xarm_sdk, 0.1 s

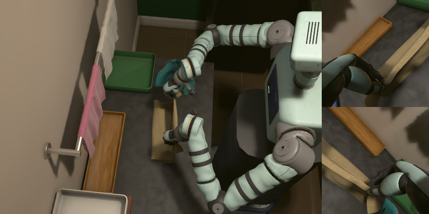R 436 -63 165, -22 5 -97, 97 3 -22, 0, tips 12 35 106, 19 45 106, 4 46 105. L 415 125 144, -23 -6 -97, -97 -5 23, 1, tips 12 -30 105, 18 -44 106, 3 -44 105. Base. Camera 439 671 1471, 3 -46 -89, -100 -9 2
right.set_servo_cartesian([435.6, -62.9, 164.6, -167.1, -3.0, 91.2])
right.set_gripper_position(0)
right.move_thumb(12.2, 34.9, 105.7)
right.move_index(19.4, 45.2, 105.9)
right.move_middle(3.6, 46.3, 104.8)
left.set_servo_cartesian([415.2, 125.4, 144.1, 166.4, -2.9, -86.6])
left.set_gripper_position(12)
left.move_thumb(12.0, -30.5, 105.3)
left.move_index(18.1, -44.3, 105.6)
left.move_middle(2.8, -44.2, 105.0)
base.move(0.0, 0.0, 0.0)

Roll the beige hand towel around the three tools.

right.set_servo_cartesian([455.3, -64.2, 167.0, -167.2, -3.0, 91.2])
right.move_thumb(14.4, 56.9, 96.9)
right.move_index(17.1, 32.9, 100.8)
right.move_middle(3.4, 40.8, 103.0)
left.set_servo_cartesian([430.5, 124.7, 146.5, 166.0, -3.2, -87.1])
left.set_gripper_position(0)
left.move_thumb(14.2, -50.3, 97.5)
left.move_index(16.9, -33.0, 101.1)
left.move_middle(3.4, -40.0, 102.9)
